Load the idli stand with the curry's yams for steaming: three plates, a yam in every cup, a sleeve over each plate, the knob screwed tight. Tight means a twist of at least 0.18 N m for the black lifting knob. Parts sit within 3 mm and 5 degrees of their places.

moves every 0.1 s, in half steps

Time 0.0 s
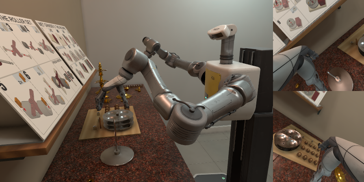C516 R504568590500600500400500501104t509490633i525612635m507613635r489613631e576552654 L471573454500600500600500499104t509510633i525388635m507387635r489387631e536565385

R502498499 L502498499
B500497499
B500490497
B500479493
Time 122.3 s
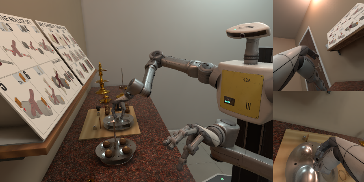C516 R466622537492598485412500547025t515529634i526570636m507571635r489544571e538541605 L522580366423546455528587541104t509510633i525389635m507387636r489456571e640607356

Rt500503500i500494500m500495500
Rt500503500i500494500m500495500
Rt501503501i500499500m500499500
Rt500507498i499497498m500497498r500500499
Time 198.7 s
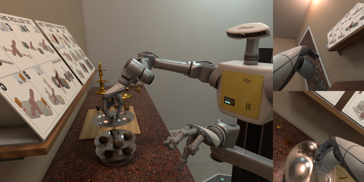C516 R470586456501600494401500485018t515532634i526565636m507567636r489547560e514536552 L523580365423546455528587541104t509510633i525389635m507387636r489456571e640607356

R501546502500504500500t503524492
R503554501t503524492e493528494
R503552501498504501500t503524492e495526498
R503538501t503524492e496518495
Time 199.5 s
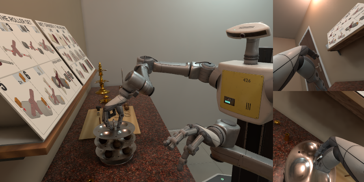C516 R469599456500600493401500488018t515531635i526565636m507567635r489547560e513543552 L523580365423546455528587541104t509510633i525389635m507387636r489456571e641607356

Rt500499500i500501500m500501500
Rm500501500
R503498501t500500499i499501500m500501500
Ri500501500m500501500
Rt499496500i500505500m500505500
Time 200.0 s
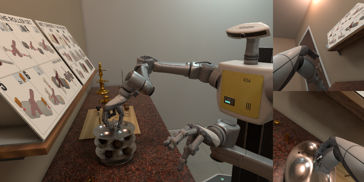C516 R470599456500600493401499488023t515529634i526568636m507569636r489547560e513543552 L523580365423546455528587541104t509510633i525389635m507387636r489456571e641607356

Rt499493499i500509499m500507499r500498505
Rt499495500r500497507
Rt500499500i499504500m500503500r500497507
Rt500502500r500499506
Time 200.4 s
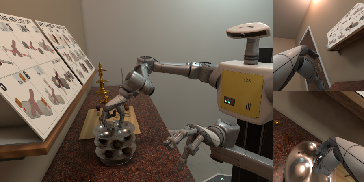C516 R470599456500600493401499488036t514524634i526576635m507576635r489543568e513543552 L523580365423546455528587541104t509510633i525389635m507387636r489456571e641607356

hold
hold
Rr500500501
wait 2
R503486501
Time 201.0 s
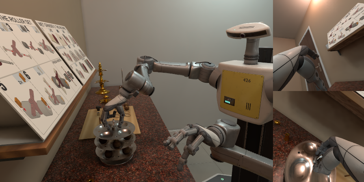C516 R470599456500600493401500488034t514525634i525576636m507576635r489543571e513543552 L523580365423546455528587541104t509510633i525389635m507387636r489456571e641607356

R501472502t500499500i500502500m500502500
R501462508t499495500i500505500m500505500
R500462522502502499500t499494500i500507500m500507500
R496478546502504499500t499495500
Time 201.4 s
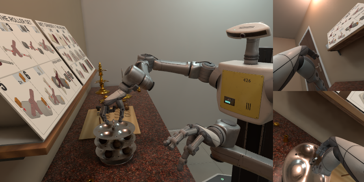C516 R469592459500600494401500488045t514521634i525581636m507582636r489543571e514540553 L523580365423546455528587541104t509510633i525389635m507387636r489456571e641607356

R492494574500508500500
R488506605500510500500
R484510628502512499500e527496594
R485510641502512499500e536492602
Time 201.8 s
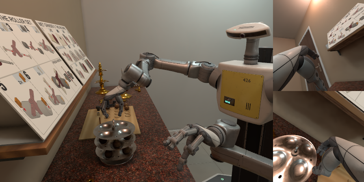C516 R466593481500600494400500496048t513519634i525583636m507583636r489543571e518539569 L523580366423546455528587541104t509510633i525389635m507387636r489456571e641607356

R486512644504514499500e543494601
R491514645504514499500e548498597
R493516646504514499500e554494593
R497516644502514499500
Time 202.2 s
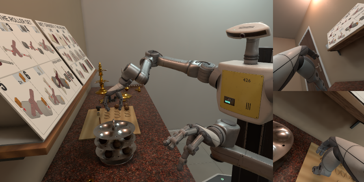C516 R464597511500600496400500505048t513519634i525583636m507583636r489543571e528538590 L523580366423546455528587541104t509510633i525389635m507387636r489456571e641607356

R501516643502514499500
R505518643502514499500
R509518642504512499500
R513520641504512499500
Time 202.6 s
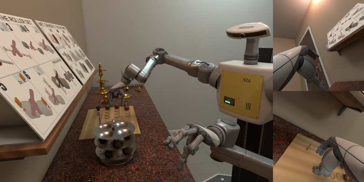C516 R465601540500600497401501514048t513519634i525583636m507583636r489543571e543536608 L523580366423546455528587541104t509510633i525389635m507387636r489456571e641607356

R515522640503514501500
R519524640503514501500
R523524641502514499500
R527524639502514499500
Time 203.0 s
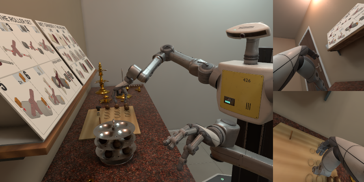C516 R469606569500600498403500524048t513519634i525583636m507583636r489543571e559532619 L522580366423546455528587541104t509510633i525389635m507387636r489456571e640607356

R530526636502512499500
R530528634504512500500
R529528626504512500500e549488518
R524536598502510499500
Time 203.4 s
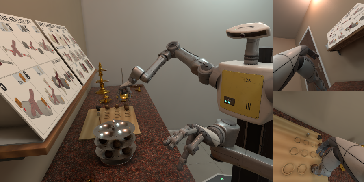C516 R475613596500600500405500532048t513519634i525583636m507583636r489543571e573527624 L523580366423546455528587541104t509510633i525389635m507387636r489456571e640607356

R517542566500506500500
R509542535
R504532516
R503518503
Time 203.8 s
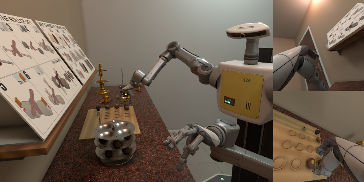C516 R476621603500600500406500533048t513519634i525583636m507583636r489543571e574527624 L522580366423546455528587541104t509510633i525389635m507387636r489456571e640607356

hold
hold
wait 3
R502496495
hold
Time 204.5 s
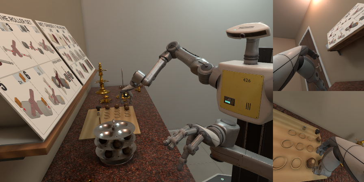C516 R476621603500600500406500533048t513519634i525583636m507583636r489543571e573528624 L522580366423546455528587541104t509510633i525389635m507387636r489456571e640607356

hold
R502496499500502500500
hold
R502498499
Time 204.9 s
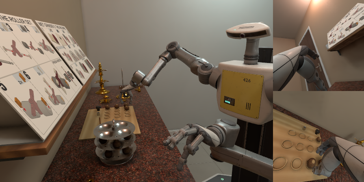C516 R476621602500600500406500534048t513519634i525583636m507583636r489543571e573528624 L522580366423546455528587541104t509510633i525389635m507387636r489456571e640607356

R504506499
R503516497t501503500i500497500m500498500
R503528497t501506500i500494500m500494500
R504536499t501506500
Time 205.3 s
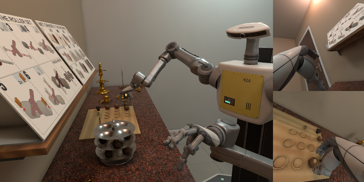C516 R476624602500600500406500534042t514522634i525580636m507581636r489543571e571529624 L523580366423546455528587541104t509510633i525389635m507387636r489456571e640607356

R504532499t501504500i500494500m500494500
R502522499501500502500t501504500i500494500m500494500
Ri500494500m500494500
R504502499t501504500i500494500m500494500
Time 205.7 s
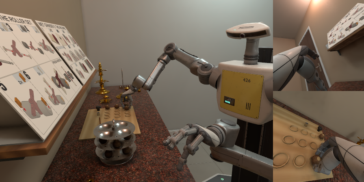C516 R476630602500600500406500534031t515526634i525573636m507574636r489543571e569530623 L522580366423546455528587541104t509510633i525389635m507387636r489456571e640607356

R504498499t500502499i500498499m500499499
Rt500507498i500497498m499498498r500500499
Rt501512497i499496498m499496498r500500497
Rt501512498i499495499
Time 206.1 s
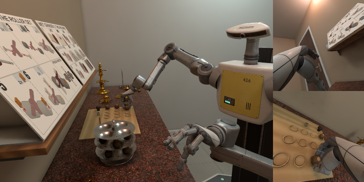C516 R476630602500600500406500534029t515527634i526572635m507573635r489543570e569530623 L522580366423546455528587541104t509510633i525389635m507387636r489456571e640607356

Rt501511498m500495499r500500497
Rt500510498r500500497
Rt500510498i499494499r500500497
Rt500510498r500500497
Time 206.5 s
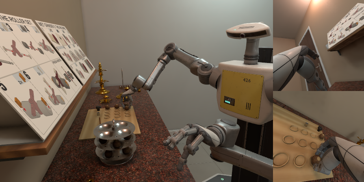C516 R476630602500600500406500534028t515528634i525572635m507573635r489544566e569530623 L522580366423546455528587541104t509510633i525389635m507387636r489456571e640607356

R502496499t500510498r500501497
R502486499t500510497m500495498r500501497
R501472497t500510497r500501497
R499448487500498500500t500510497r500501498
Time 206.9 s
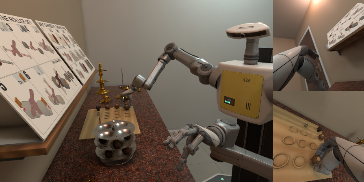C516 R476627602500600500406500534028t515528634i525572636m507572635r489545562e570529623 L522580366423546455528587541104t509510633i525389635m507387636r489456571e640607356

R496432472t500510498
R487430438500494500500t500510498r500502499
R480436409500488500500t500510498
R474440386502486499500t500511498
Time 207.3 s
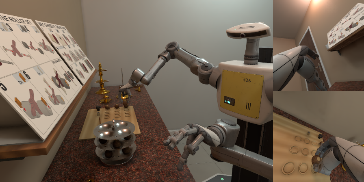C516 R473614591500600500405500530029t515527634i525571636m507572635r489547560e570528623 L523580366423546455528587541104t509510633i525389635m507387636r489456571e640607356

R471440374500484500500t500511498
R472440369500484500500t500511498
R474438371500484500500t500511498
R476440368500484500500t500511498
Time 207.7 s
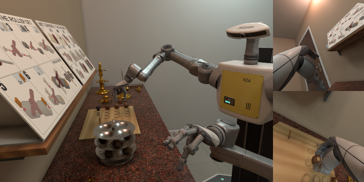C516 R467603565500600500402500519028t515527634i525571636m507572635r489547560e558532618 L522580366423546455528587541104t509510633i525389635m507387636r489456571e640607356

R478444367500484500500t500511498e423510448
R479448367500484500500t500511498
R482448363500484500500t500511498
R486456362498484501500t500511498
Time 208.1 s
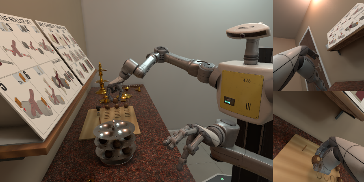C516 R462592538500600501400500508028t515527634i525571636m507572635r489547560e543533607 L522580366423546455528587541104t509510633i525389635m507387636r489456571e640607356

R488460361498482501500t500511497
R492462360499482503500t499511497
R496466360501482502500t499511497
R498472360500482500500t499510498e438498397
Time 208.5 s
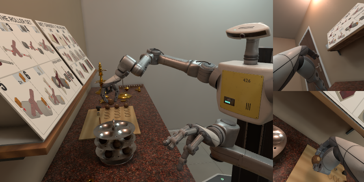C516 R460585509500600500400500496028t515528634i525572636m507572635r489547560e529534590 L522580366423546455528587541104t509510633i525389635m507387636r489456571e640607356

R499476357498482501500t499510498e444494393
R504480357499482503500t499510498
R508484358499482503500t499511498m500496499
R511488359500482500500t499511498
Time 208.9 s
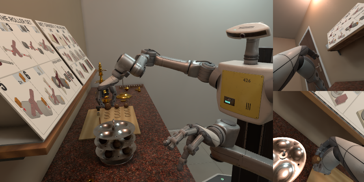C516 R460581480500600500401500483028t515527634i525571636m507572635r489547560e518534568 L523580366423546455528587541104t509510633i525389635m507387636r489456571e640607356

R511490359498482501500t499511498
R512492367498484501500t499510497e479502384
R511496382499486503500t499510497
R509506411499488503500t499510497
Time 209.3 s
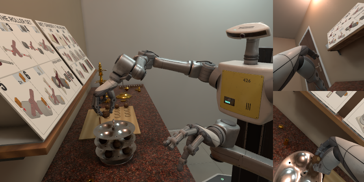C516 R462580452500600501404501472028t515528634i525572636m507573635r489547560e514534545 L523580365423546455528587542104t509510633i525389635m507387636r489456571e640607356

R505526440498492501500t499510497
R502550471498496501500t499510498
R501566491t499510498
R503560501t499510498
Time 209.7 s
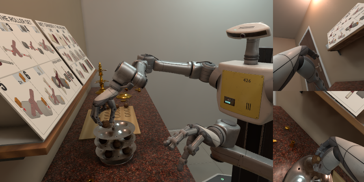C516 R462589443500600501405500468029t515528634i525572636m507573635r489547560e513540538 L523580365423546455528587542104t509510633i525389635m507387636r489456571e640607356

R501540504t499510498
R501518504t499510498
Rt499510498
Rt499510498
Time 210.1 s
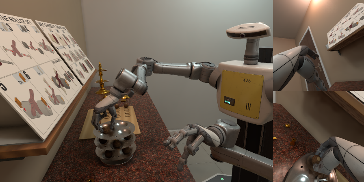C516 R462595444500600500405500468029t515527634i525572636m507573635r489547560e512543539 L523580365423546455528587541104t509510633i525389635m507387636r489456571e641607356

Rt498510498
Rt498510497
Rt498510497
Rt498510497
R501498504t498510498
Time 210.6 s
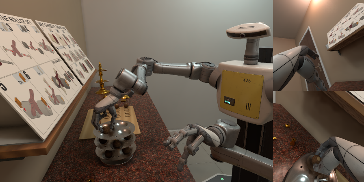C516 R462595444500600500405500468028t515528634i525572636m507573635r489547560e512543539 L523580365423546455528587541104t509510633i525389635m507387636r489456571e641607356

Rt498510498
Rt498510498
Rt498510498
Rt498510498
R503502501t498510498
R503508501t498510498e500502494
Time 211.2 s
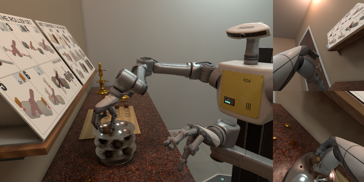C516 R462595444500600500405500468029t515527634i525572636m507573635r489547560e512543539 L523580365423546455528587541104t509510633i525389635m507387636r489456571e640607356

R501516502t498510498e499504492
R501516502t498510498
R501514502t498510497
R503508501t498510497
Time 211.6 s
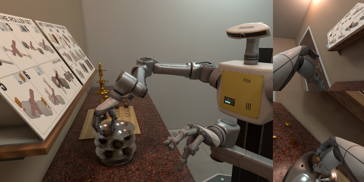C516 R462598444500600500405500468029t515528634i525572636m507573635r489547560e512544539 L523580365423546455528587541104t509510633i525389635m507387636r489456571e640607356

Rt499505499i500497499m500498499
Rt500500501i500499500m500499500
Rt500499500i500501500m500501500
hold
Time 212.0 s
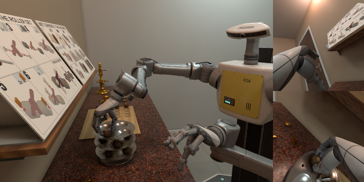C516 R462599444500600500405500468031t514526634i526572636m507573635r489547560e512544539 L523580365423546455528587541104t509510633i525389635m507387636r489456571e641607356

Rt500500499i500502500m500502500
Rt500499500
Rt499496500i500504500m500504500
Rt500497500i500505500r500499503
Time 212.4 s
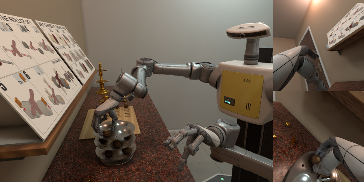C516 R462599444500600500405500468034t514525634i526574636m507576635r489547560e512544539 L523580365423546455528587541104t509510633i525389635m507387636r489456571e641607356

Rt500499500r500499505
Rr500499506
Rr500499506
Rr500499505
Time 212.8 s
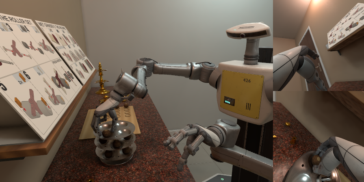C516 R462599444500600500405500468039t514523634i526579636m507578635r489545567e512544539 L523580365423546455528587541104t509510633i525389635m507387636r489456571e641607356

Rr500498504
hold
hold
R503486501
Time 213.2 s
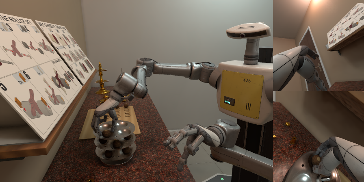C516 R462599444500600500405500468039t514523634i526579636m507578635r489543571e512544539 L523580365423546455528587541104t509510633i525389635m507387636r489456571e641607356

R505472502
R510446503
R514424503
R519402504
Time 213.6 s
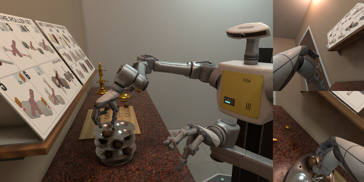C516 R464587444500600500405500468039t514523634i526579636m507578635r489543571e513540540 L523580365423546455528587541104t509510633i525389635m507387636r489456571e641607356

R520392507t500498501i500501500m500502500e512446498
R515406522500504500500t499495501i500504500m500505500e512450510
R509432541500506500500t499496500m500504500
R504470571500510500500
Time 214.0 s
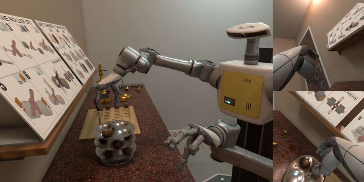C516 R466570450499600500404499471047t513519634i526582636m507582636r489543571e515530543 L523580365423546455528587542104t509510633i525389635m507387636r489456571e641607356

R498496597500514500500
R494516620501516497500
R492524631501518497500e518506598
R492528636502520499500e526504601
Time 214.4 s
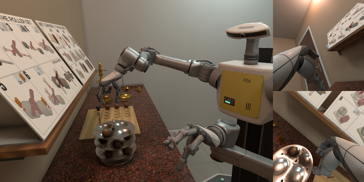C516 R465574474500600500402500482047t513519634i526583636m507582636r489543571e518530562 L523580366423546455528587541104t509510633i525389635m507387636r489456571e641607356

R492528636500520500500
R493530635500520500500
R493530635502520499500
R493530635502520499500
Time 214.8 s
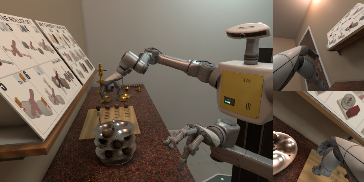C516 R463580502499600500400499496047t513519634i526583636m507582636r489543571e525532583 L523580366423546455528587541104t509510633i525389635m507387636r489456571e641607356

R493532633501520497500
R493532633500520500500e552500574
R493532633500520500500
R493532633502518499500
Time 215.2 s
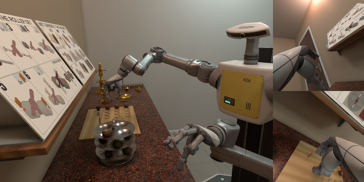C516 R461587529500600499401500511047t513519634i526583636m507582636r489543571e537533600 L523580366423546455528587541104t509510633i525389635m507387636r489456571e641607356

R493536633502518499500
R492536631500520500500
R495536633500520500500
R494536631502520499500
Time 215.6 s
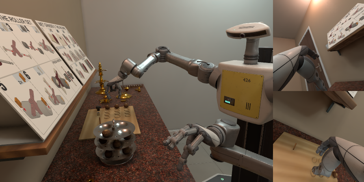C516 R460595557500600500403500524047t513519634i526583636m507582636r489543571e549533612 L522580366423546455528587541104t509510633i525389635m507387636r489456571e641607356

R494538631503520501500
R492538631501520502500
R494540631500520500500
R494540631500520500500
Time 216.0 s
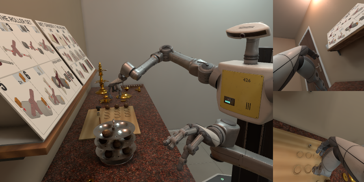C516 R458604584501600500407501537047t513519634i526583636m507582636r489543571e557532618 L523580366423546455528587541104t509510633i525389635m507387636r489456571e641607356

R495540628501520502500
R494538626501518502500
R495538615501516502500
R498544591503514501500
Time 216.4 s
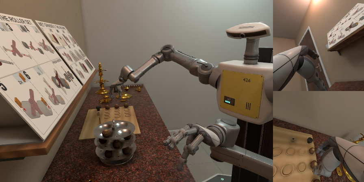C516 R456612609500600499412500548047t513519634i526583636m507582636r489543571e561532620 L523580366423546455528587541104t509510633i525389635m507387636r489456571e641607356

R499550558503510501500
R501544530
R502532510
R503514501
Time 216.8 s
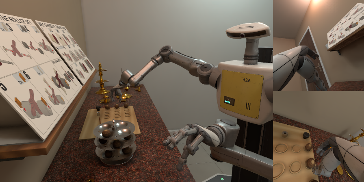C516 R456621615500600500414500551047t513519634i526583636m507582636r489543571e559534619 L522580366423546455528587541104t509510633i525389635m507387636r489456571e641607356

hold
hold
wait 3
R503496497
hold
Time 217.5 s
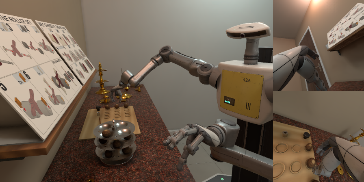C516 R456621614500600500414500551047t513519634i526583636m507582636r489543571e559534619 L522580366423546455528587541104t509510633i525389635m507387636r489456571e641607356

hold
R502498499
hold
R502502499
R503508497
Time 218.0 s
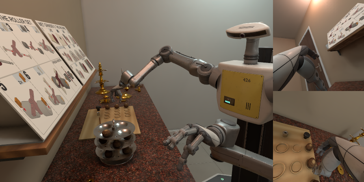C516 R456622614500600500414500551047t513519634i526583636m507582636r489543571e559535619 L522580366423546455528587541104t509510633i525389635m507387636r489456571e641607356

R505520496t501504500i500495500m500496500
R505532496t501506500i500494500m500495500
R504536499i500494500m500495500
R502528499t501504500i500494500m500495500
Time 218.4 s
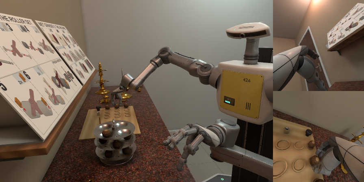C516 R456628614500600500414500551036t514524634i526576636m507577636r489543571e557537619 L522580366423546455528587541104t509510633i525389635m507387636r489456571e641607356

R502516499t501504500i500494500m500495500
Ri500494500m500495500
Rt500499500i500498500m500494500
R504498499m500494500
